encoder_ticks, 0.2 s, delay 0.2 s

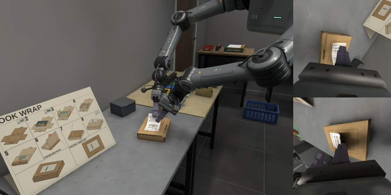R joints 70 34 -124 76 -9 6 -19, 536 -145 883, 26 52 -81, -37 -73 -58, 0. L joints 50 13 -86 74 -29 -45 3, 545 -42 910, 50 -21 -84, 77 -33 54, 0. Torso joints 601. Base. Camera 771 813 1392, -18 -91 -38, -98 21 -2
2849,2437,638,2913,1941,2115,1833,0,2615,2199,1066,2886,1715,1537,2079,0,601,0,0,2048

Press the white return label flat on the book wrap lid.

2814,2424,639,2870,1962,2128,1820,0,2610,2106,1043,2713,1773,1610,2032,0,601,0,0,2048
